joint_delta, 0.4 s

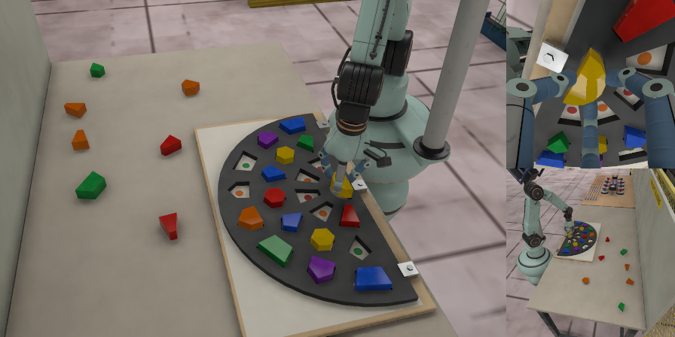R joints -54 10 126 -6 42 59, 213 296 60, -1 -1 -100, 100 -2 -1, 35, tips 0 -25 146, 22 12 146, -23 13 146. Torso joints 308. Base. Camera 583 918 742, -19 -70 -69, -97 24 2

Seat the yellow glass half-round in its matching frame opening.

R502516508497476502485t500509497i491493496m508494497 B500500500
